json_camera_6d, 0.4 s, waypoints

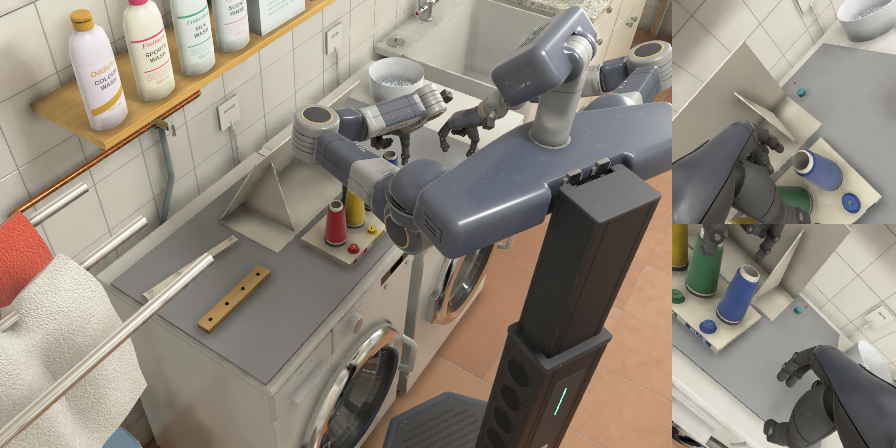R 326 -200 1807, -1 71 70, -89 -33 33, 48, tips 15 15 124, 24 78 125, 7 79 126, -9 40 66, -22 39 60. L 138 -180 1704, 0 73 68, 68 50 -54, 54, tips 15 1 125, 15 -92 126, 6 -44 75, -10 -40 66, -21 -39 60. Base. Camera 1229, 0 -72 -70
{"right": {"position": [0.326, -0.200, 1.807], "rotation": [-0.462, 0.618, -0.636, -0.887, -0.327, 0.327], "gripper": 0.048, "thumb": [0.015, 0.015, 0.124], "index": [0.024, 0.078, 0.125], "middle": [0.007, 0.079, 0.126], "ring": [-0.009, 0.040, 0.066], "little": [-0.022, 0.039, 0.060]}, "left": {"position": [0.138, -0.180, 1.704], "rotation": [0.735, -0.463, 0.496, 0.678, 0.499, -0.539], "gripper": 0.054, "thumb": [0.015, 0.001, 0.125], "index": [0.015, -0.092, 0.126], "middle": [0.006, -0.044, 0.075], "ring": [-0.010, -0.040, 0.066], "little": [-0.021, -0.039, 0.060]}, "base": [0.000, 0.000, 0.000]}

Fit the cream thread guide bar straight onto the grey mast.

{"right": {"position": [0.326, -0.200, 1.807], "rotation": [-0.463, 0.619, -0.634, -0.887, -0.326, 0.328], "gripper": 0.049, "thumb": [0.015, 0.015, 0.124], "index": [0.024, 0.079, 0.125], "middle": [0.007, 0.080, 0.126], "ring": [-0.010, 0.040, 0.065], "little": [-0.021, 0.039, 0.060]}, "left": {"position": [0.096, -0.119, 1.630], "rotation": [0.725, -0.472, 0.502, 0.689, 0.495, -0.529], "gripper": 0.030, "thumb": [0.016, -0.015, 0.107], "index": [0.016, -0.075, 0.107], "middle": [0.007, -0.044, 0.074], "ring": [-0.010, -0.040, 0.066], "little": [-0.021, -0.039, 0.060]}, "base": [0.000, 0.000, 0.000]}
